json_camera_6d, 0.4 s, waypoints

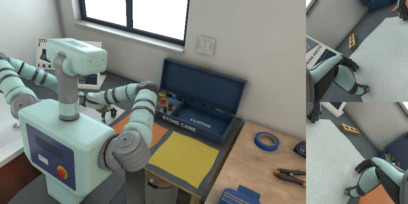R -238 91 1308, -4 83 56, 53 -46 72, 53, tips 13 6 104, 18 72 105, 4 72 105. L -411 21 1399, -4 83 56, -52 47 -72, 52, tips 13 -7 104, 17 -71 105, 3 -71 105. Base. Camera 849, 3 -82 -57
{"right": {"position": [-0.238, 0.091, 1.308], "rotation": [-0.849, -0.322, 0.419, 0.527, -0.459, 0.715], "gripper": 0.053, "thumb": [0.013, 0.006, 0.104], "index": [0.018, 0.072, 0.105], "middle": [0.004, 0.072, 0.105]}, "left": {"position": [-0.411, 0.021, 1.399], "rotation": [0.854, 0.320, -0.411, -0.519, 0.465, -0.717], "gripper": 0.052, "thumb": [0.013, -0.007, 0.104], "index": [0.017, -0.071, 0.105], "middle": [0.003, -0.071, 0.105]}, "base": [0.000, 0.000, 0.000]}

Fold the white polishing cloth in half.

{"right": {"position": [-0.238, 0.095, 1.310], "rotation": [-0.849, -0.322, 0.418, 0.526, -0.460, 0.715], "gripper": 0.053, "thumb": [0.013, 0.006, 0.104], "index": [0.018, 0.072, 0.105], "middle": [0.003, 0.073, 0.105]}, "left": {"position": [-0.412, 0.025, 1.401], "rotation": [0.853, 0.320, -0.412, -0.520, 0.465, -0.716], "gripper": 0.052, "thumb": [0.013, -0.008, 0.104], "index": [0.017, -0.071, 0.105], "middle": [0.004, -0.071, 0.105]}, "base": [0.000, 0.000, 0.000]}
